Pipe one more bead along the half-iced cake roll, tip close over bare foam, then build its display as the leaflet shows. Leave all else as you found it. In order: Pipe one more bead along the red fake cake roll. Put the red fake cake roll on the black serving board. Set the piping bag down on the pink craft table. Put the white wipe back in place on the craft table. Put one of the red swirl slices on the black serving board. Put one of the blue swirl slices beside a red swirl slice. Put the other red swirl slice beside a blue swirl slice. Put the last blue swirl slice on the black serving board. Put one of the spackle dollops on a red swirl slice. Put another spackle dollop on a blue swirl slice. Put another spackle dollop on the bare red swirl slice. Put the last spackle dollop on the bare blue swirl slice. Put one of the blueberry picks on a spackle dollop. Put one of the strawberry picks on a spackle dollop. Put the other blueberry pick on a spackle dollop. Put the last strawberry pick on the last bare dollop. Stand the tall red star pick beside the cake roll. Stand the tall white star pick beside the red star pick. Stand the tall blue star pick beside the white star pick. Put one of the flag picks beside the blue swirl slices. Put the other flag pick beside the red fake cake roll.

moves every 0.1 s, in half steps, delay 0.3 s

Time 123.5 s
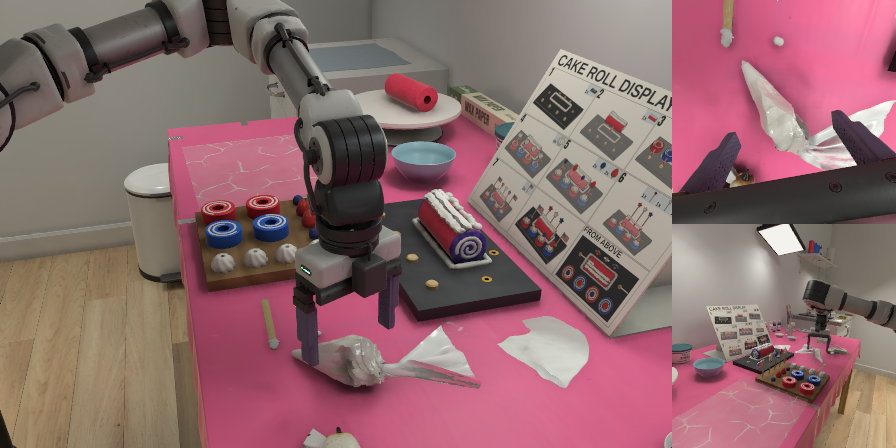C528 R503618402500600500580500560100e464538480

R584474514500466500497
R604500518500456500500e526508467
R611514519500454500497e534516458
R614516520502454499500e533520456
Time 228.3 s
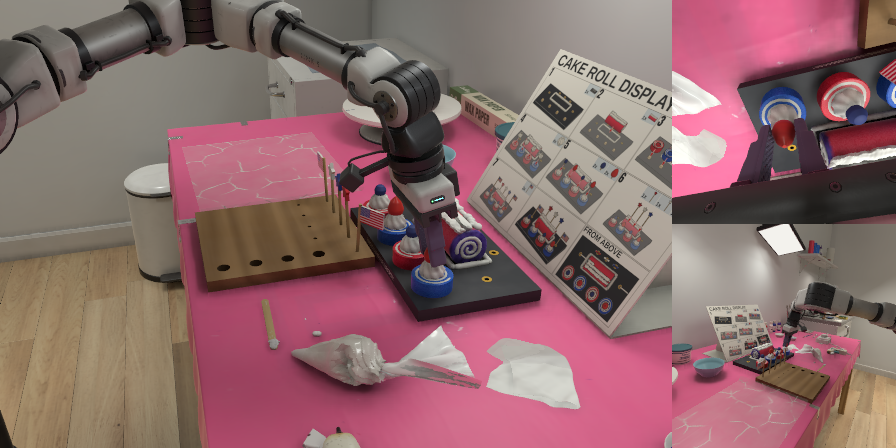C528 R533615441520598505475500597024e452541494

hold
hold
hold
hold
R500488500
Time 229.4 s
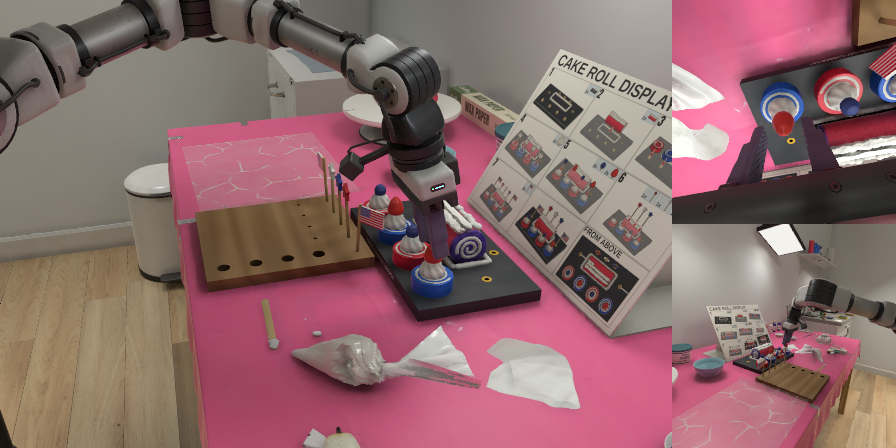C528 R532610441520598505477500597038e451538494

R476484532500540506500
R476488532500540506490
R474490533500542506500e471500519
R472490536502542506500
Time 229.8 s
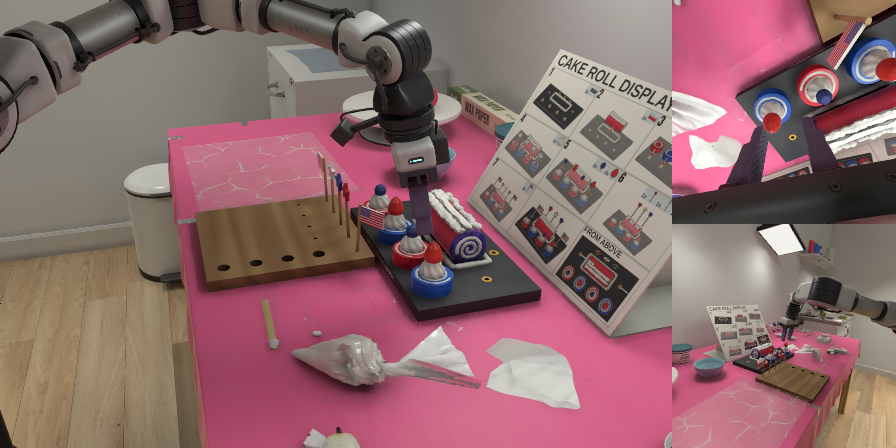C528 R528605446517599500503500600038e445537498

R472490536502540506500
R474492535502540506500
R474494535504540505500
R474492535504540505500
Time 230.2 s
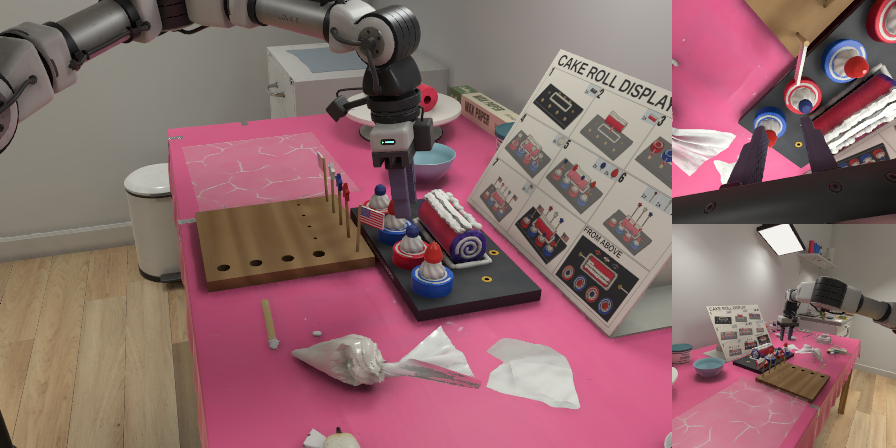C528 R524602452513599496528500596037e439537502

R472492536504540505500e476496511
R475494537503540503500
R473494537503540503500
R473494537504540505500
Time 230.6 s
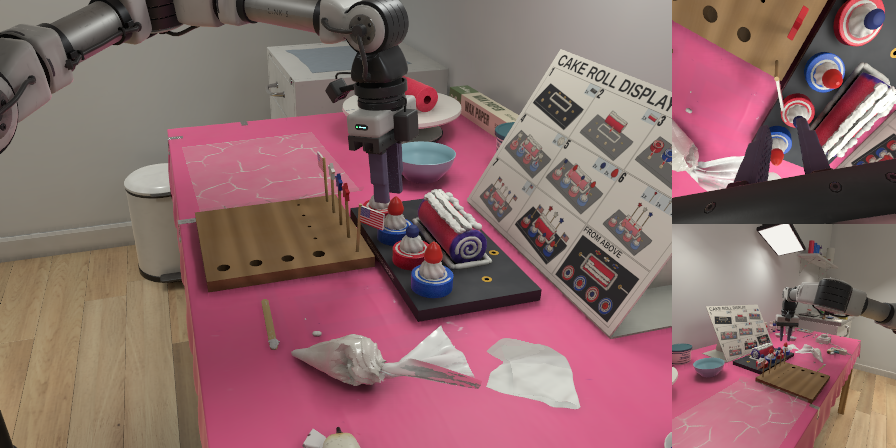C528 R518600460508600495557500582028e434539506

R475494537506540504500
R475496537505540502500e476496509
R473496537505542502500
R475498537505538502500
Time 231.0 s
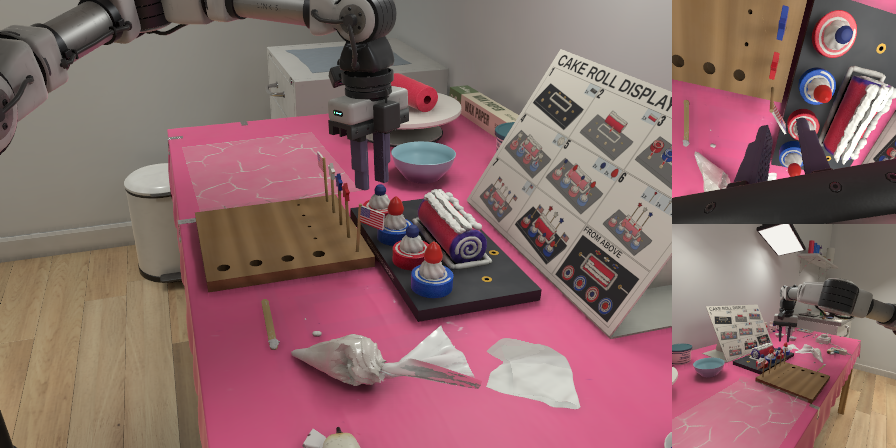C528 R512599467504600495578500563028e428539508

R479502531505534502500
R485504524503526503500
R490504514503518501500
R496504506
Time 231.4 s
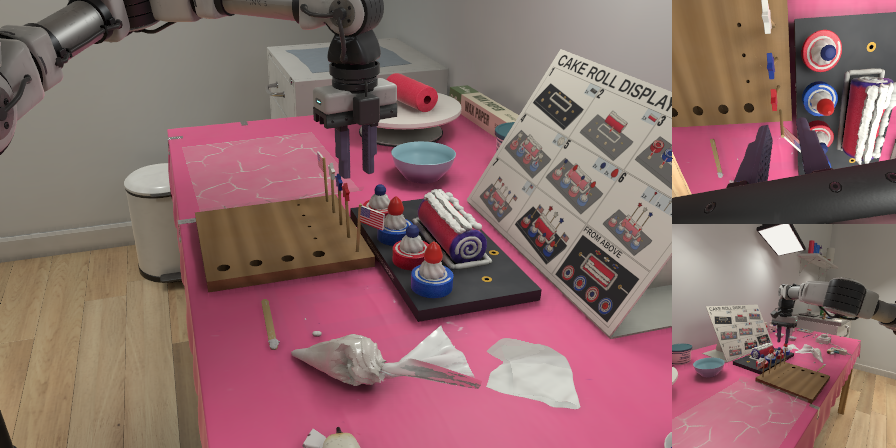C528 R507598474501600498592500538028e423539510

hold
R500502500500500500500
hold
hold
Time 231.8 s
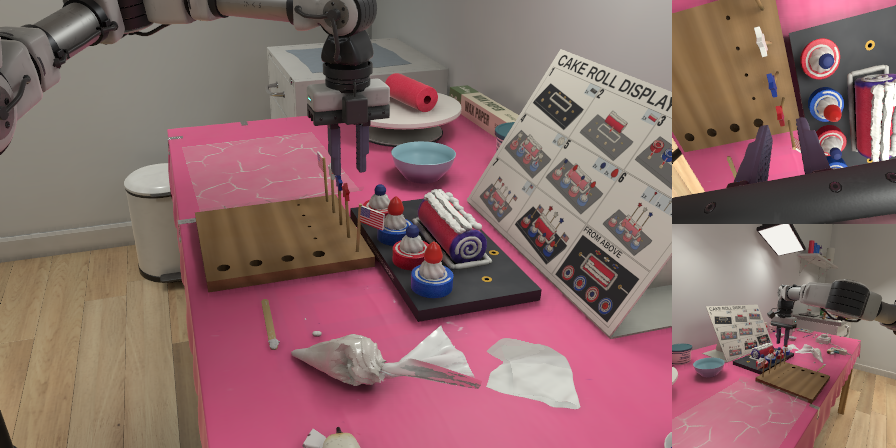C528 R505599478500600500597500525028e420540511

R500516500
R500532500e503510501
R500544500500502500500e503514501
R500544500
R500538500
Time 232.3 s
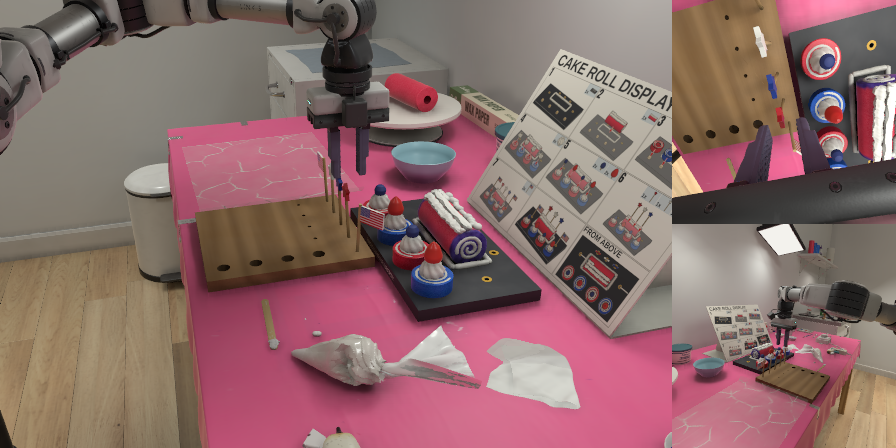C528 R505601478500600500597500525028e420541511

R500526500
hold
R500504500
hold
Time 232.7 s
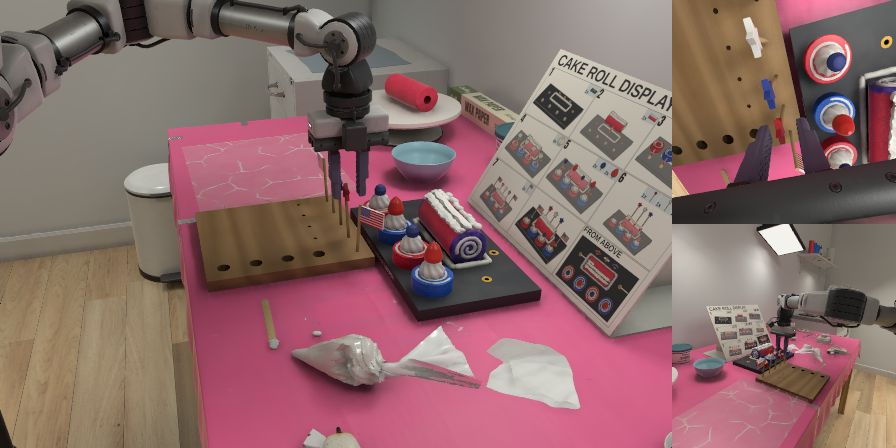C528 R505609478500600500597500524028e421544511

R500500500500500500472
hold
hold
hold
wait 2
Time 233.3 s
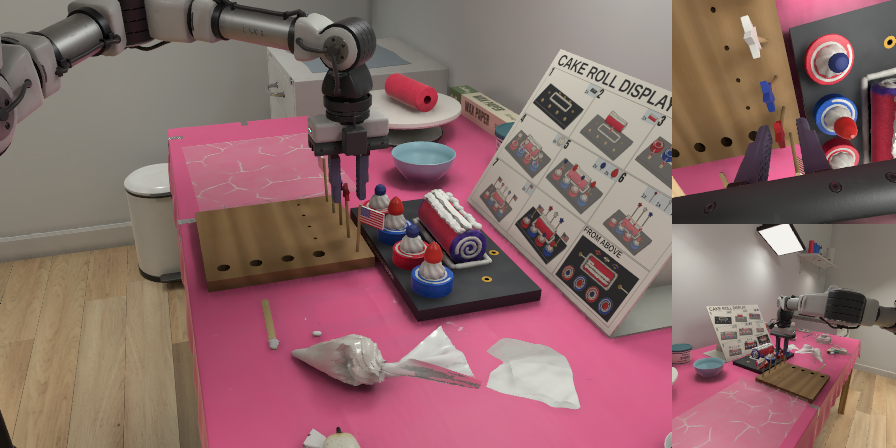C528 R505610478500600500597500524021e421545512

R500490500
R500470500
R504444501e501470496
R510418503e505460492
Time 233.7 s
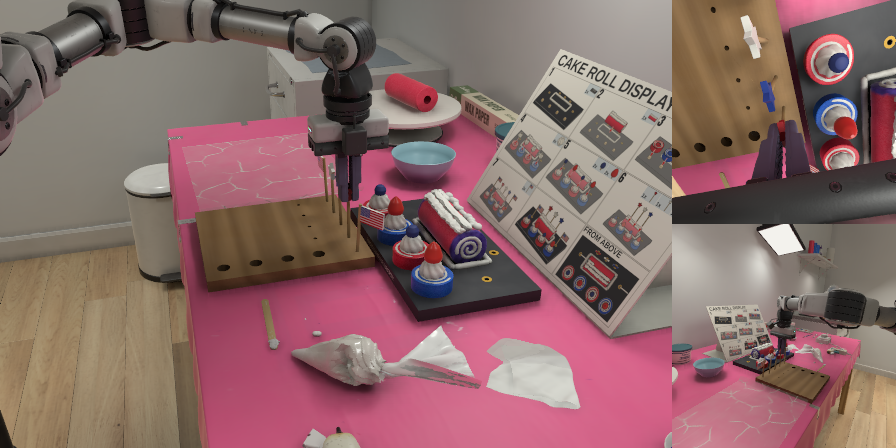C528 R505610478500600500597500524006e421545512

R525406506e520454484
R546408509e536456476
R571424513
R586444515
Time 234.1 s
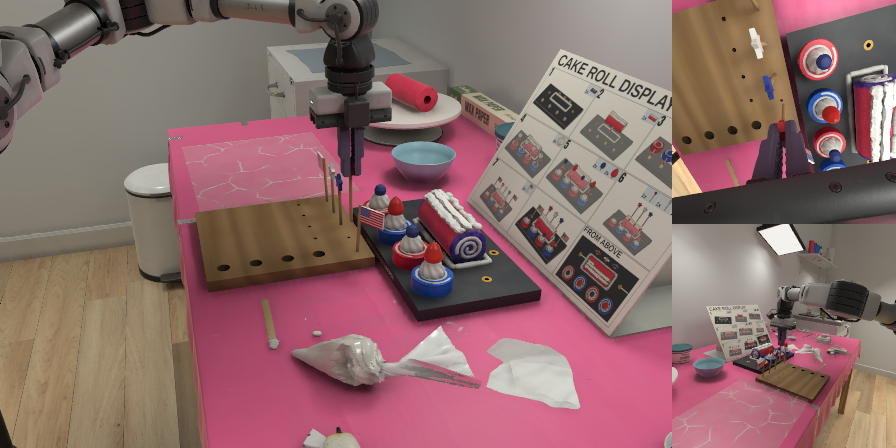C528 R506598478500600500597500524006e421540511

R599466520500498500500
R606484521e590500448
R607500521e591506441
R607512521e595516434
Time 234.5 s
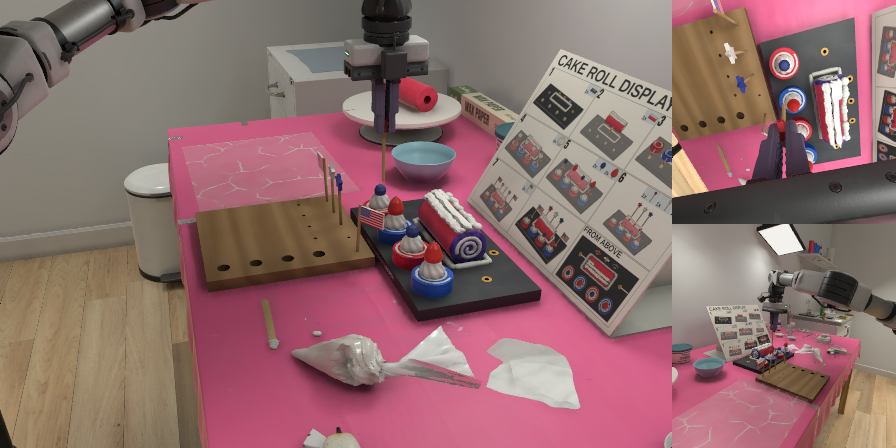C528 R521583481500600500597500524006e432534505

R597534520e587528434
R581556519
R558564513
R532560507
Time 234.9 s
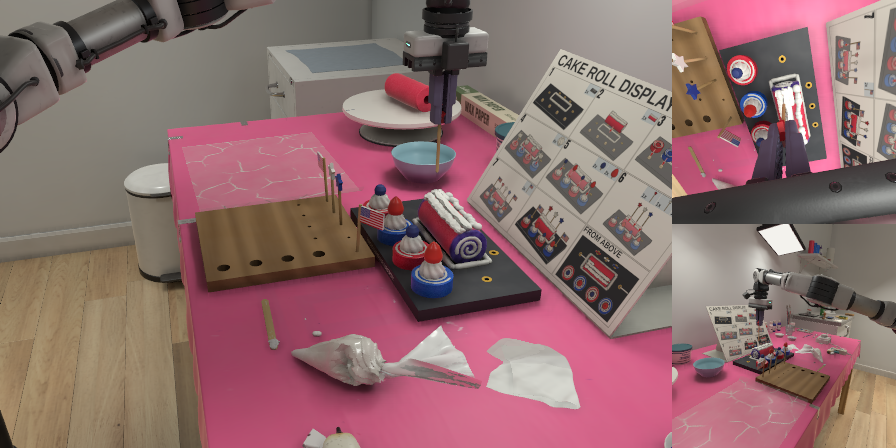C528 R542583485499600499597501525006e451536494

R512542504
R503520503
hold
hold
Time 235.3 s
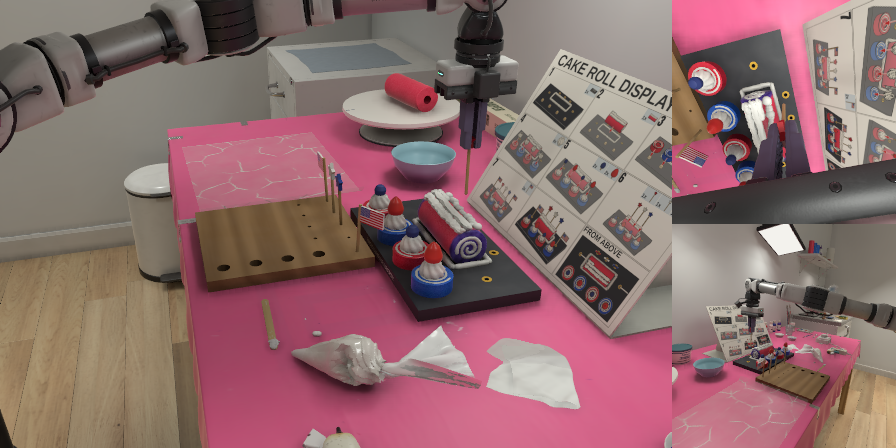C528 R552595487500600500597500525006e462543484

hold
R500518500
R500534500
R503544501
R503540501
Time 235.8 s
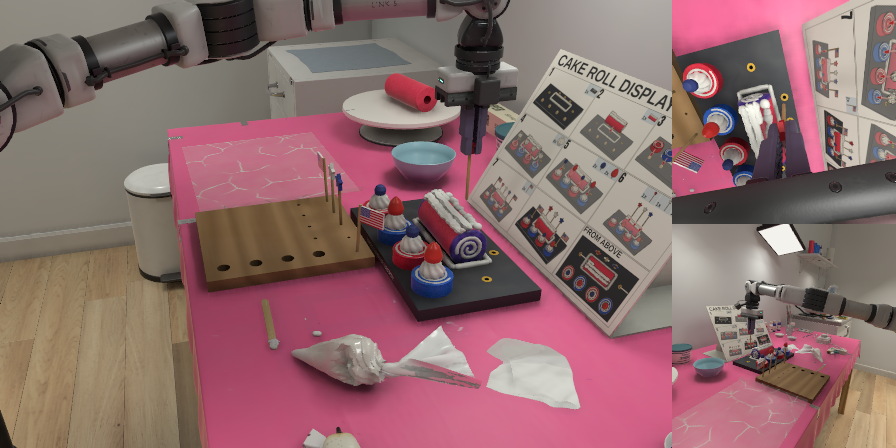C528 R553596488500600500597500525006e462544484

R502532499e498508501
R500524500
R500518500
R500518500
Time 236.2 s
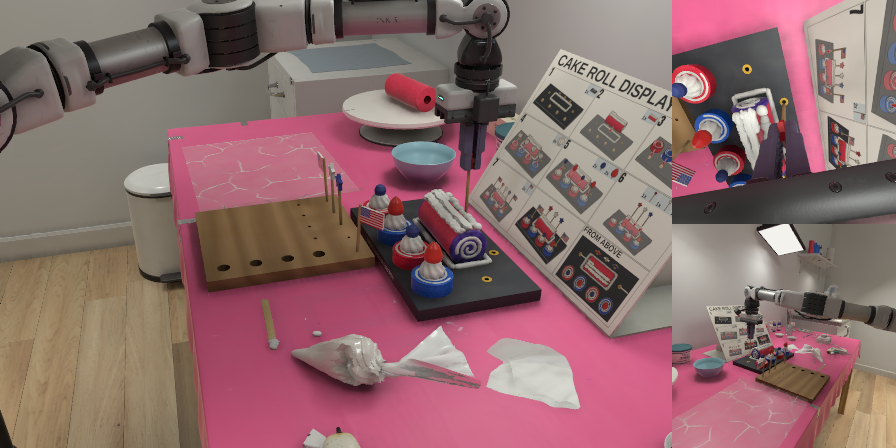C528 R553603488500600500597500525006e463548485

R500520500
R500520500
R500514500
hold
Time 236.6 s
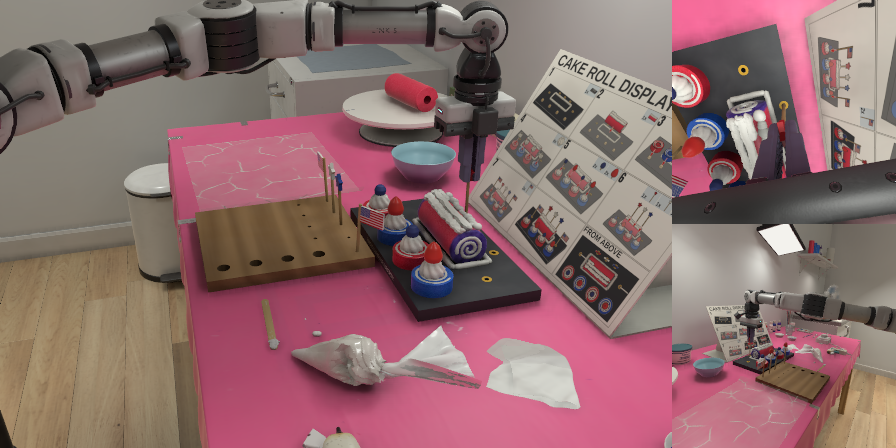C528 R553608488500600500597500525006e462549485

hold
R500502500500500500518
hold
hold
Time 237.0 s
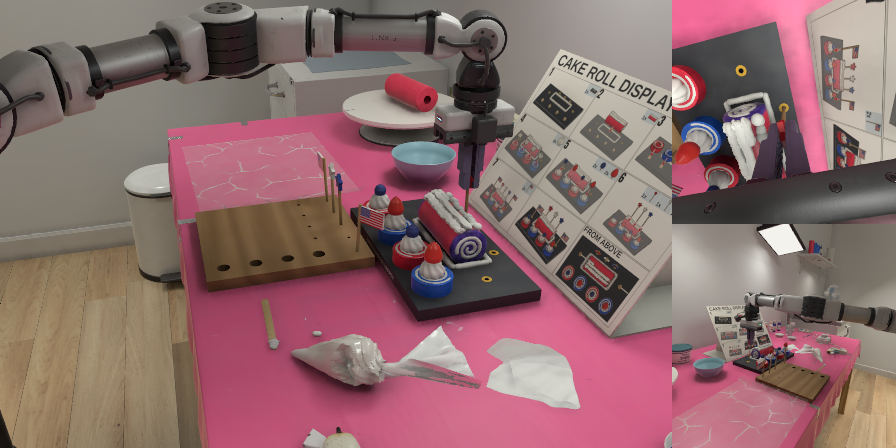C528 R553610488500600500597500525006e462551485

hold
hold
hold
R500486500
R500466500
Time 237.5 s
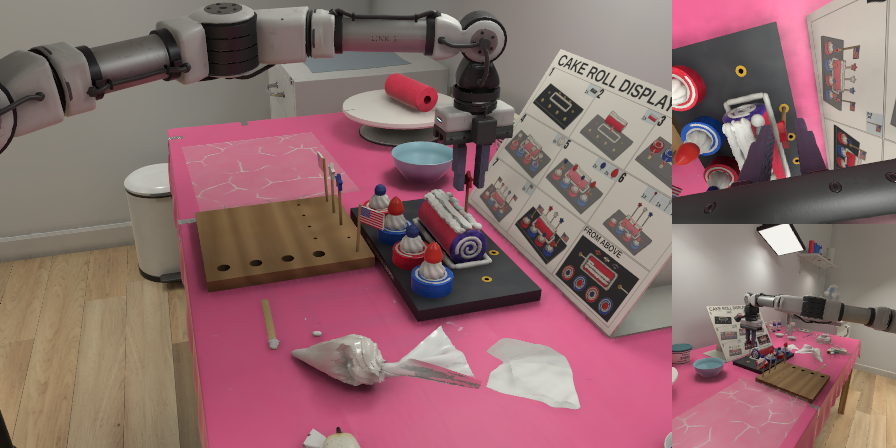C528 R553611488500600500597500525024e462551485

R492448503
R481442505
R455450512
R424464519e426468567
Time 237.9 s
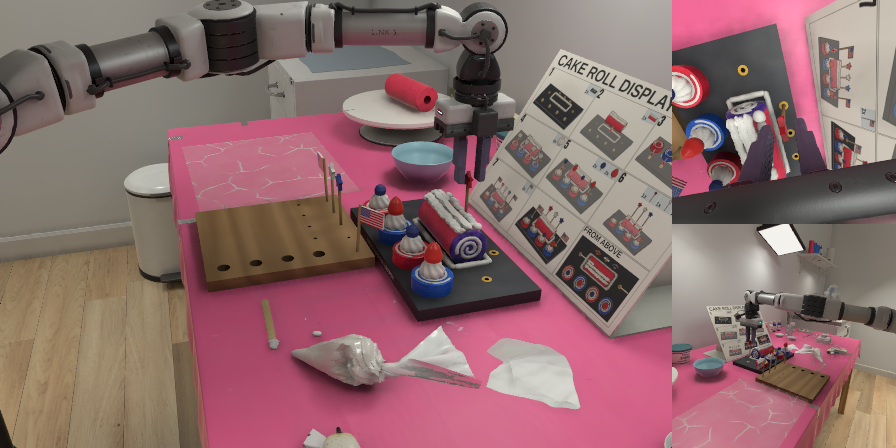C528 R553606488500600500597500525024e462550485

R399482526501500502504e405474579
R389494528e393478575
R384506527
R384508527
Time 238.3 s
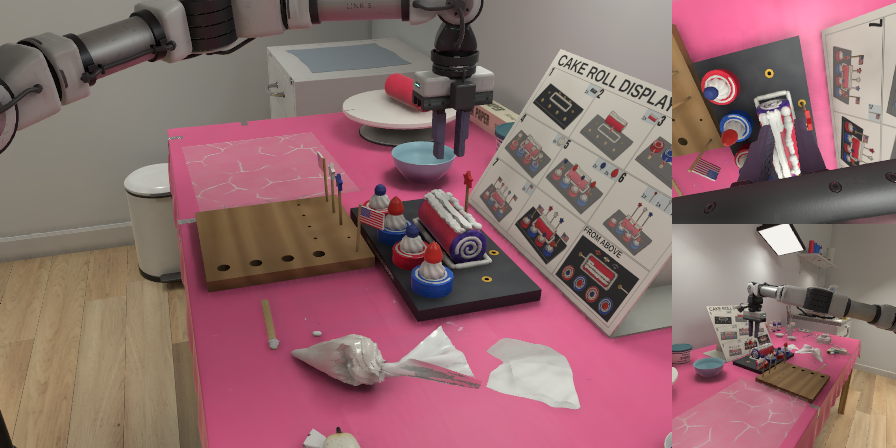C528 R542597490500600500597500525024e454544493

R384508527498500501500e389498551
R386508526e390498542
R400508523e405498530
R423506517e424496519
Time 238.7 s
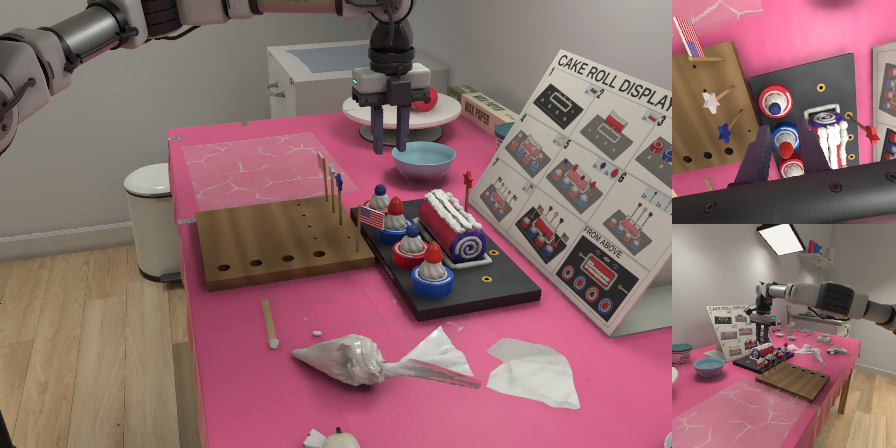C528 R519598496500600501597500525028e432541507

R453506511
hold
R496502501
R500500500
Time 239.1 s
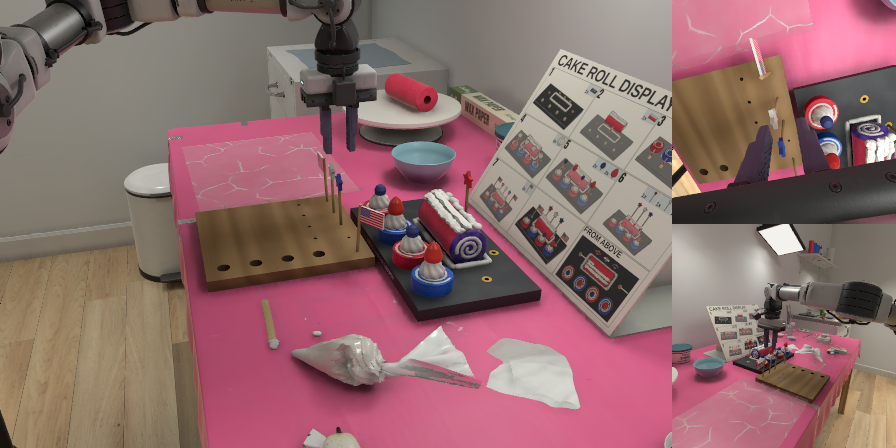C528 R501599500500600501597500525028e412540513

hold
R500502500
R500516500
R500532500
R499542498
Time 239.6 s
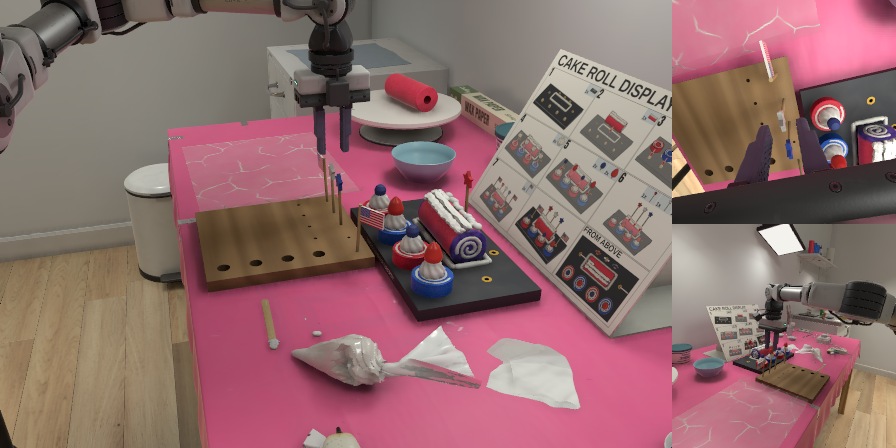C528 R499599500500600500597500525028e410540514

R500542500
R498536501
R500524500
R500514500
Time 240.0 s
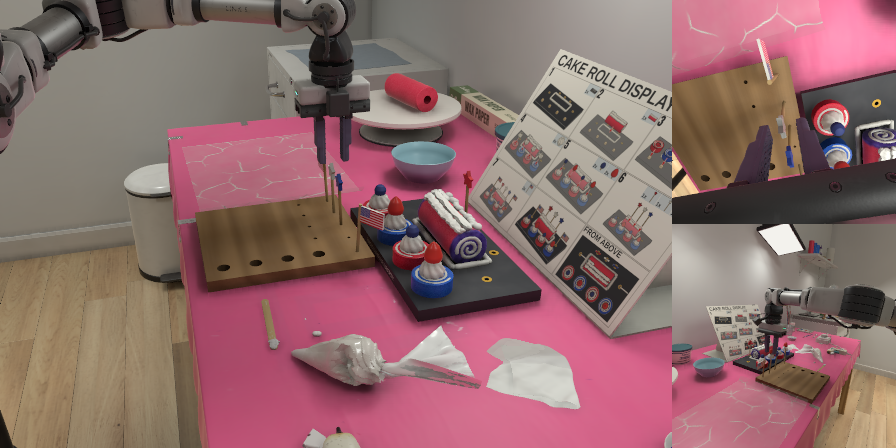C528 R499605500500600500597500525028e410543514

hold
hold
R500498500500500500472
hold
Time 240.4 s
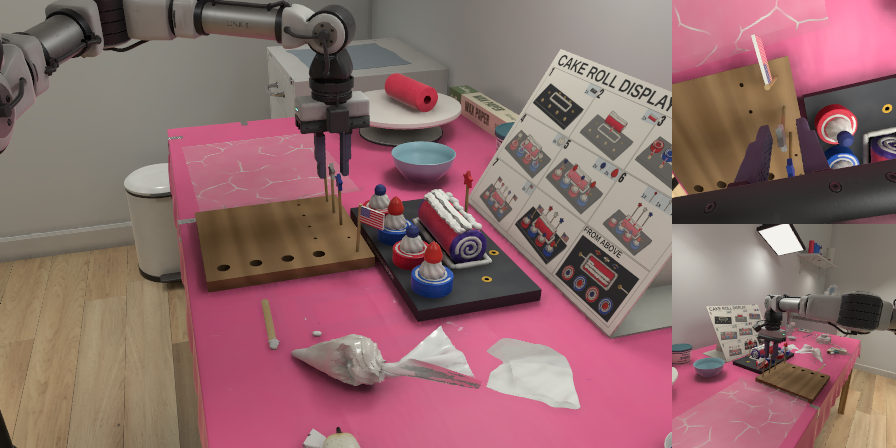C528 R499610500500600500597500525028e410547514

R500500500
hold
hold
hold
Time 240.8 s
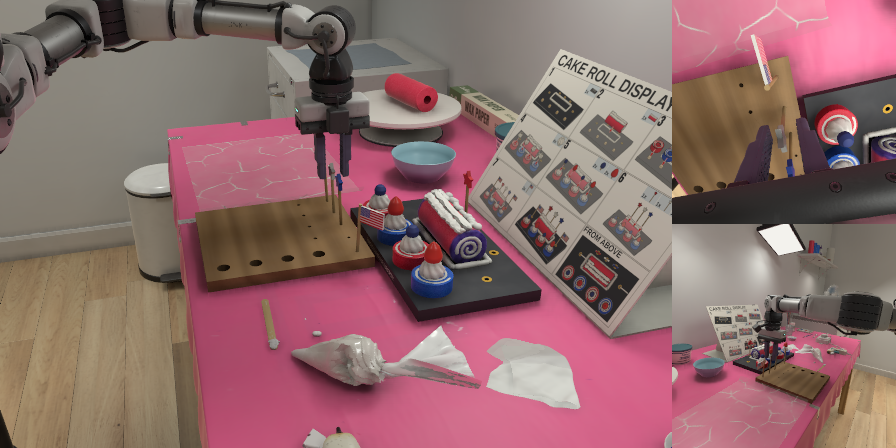C528 R499610500500600500597500525027e410547515

R500496500
R500476500e499484498
R504450499e501468496
R516422492e514458491
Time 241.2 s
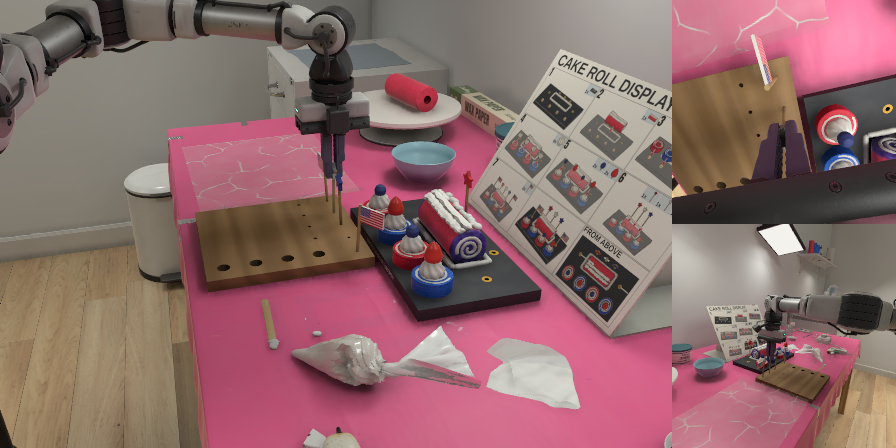C528 R499610500500600500597500525006e410547515

R535406485e532452484
R563412473
R584430463
R600454453
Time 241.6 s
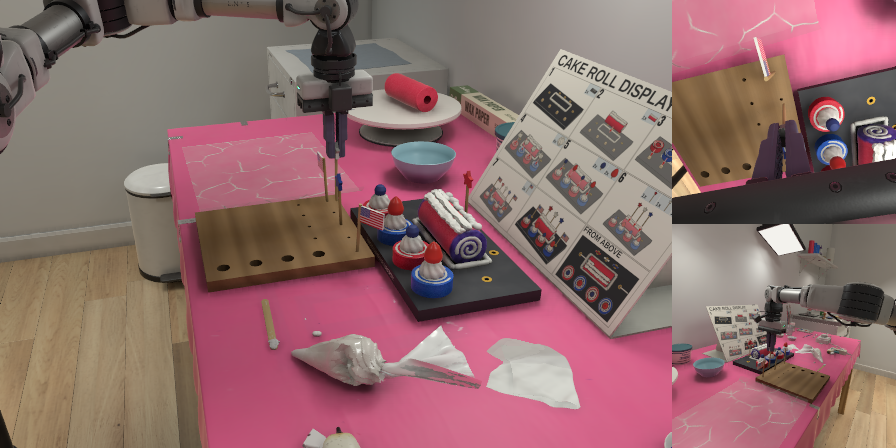C528 R500601500500600500597500525006e411542514

R606472451e604488452
R608482452e605492443
R610488452e606498434
R612496451e605510426
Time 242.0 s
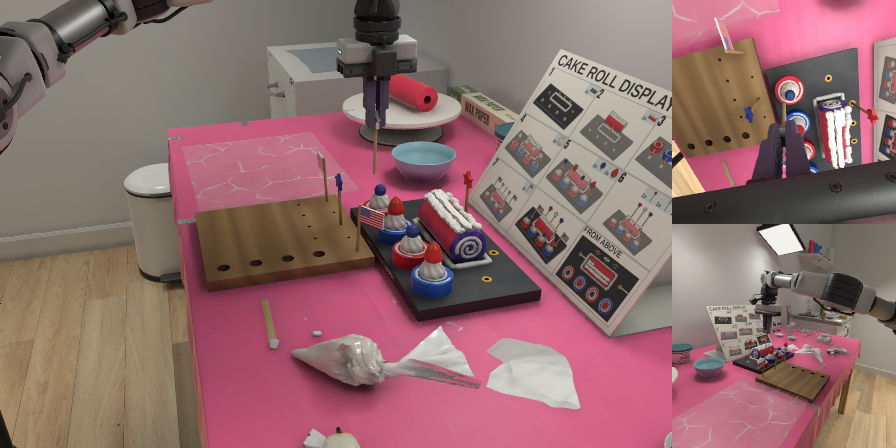C528 R518586492499600500597501525006e427535508

R610508452e602512416
R599530458
R584550463
R556560478
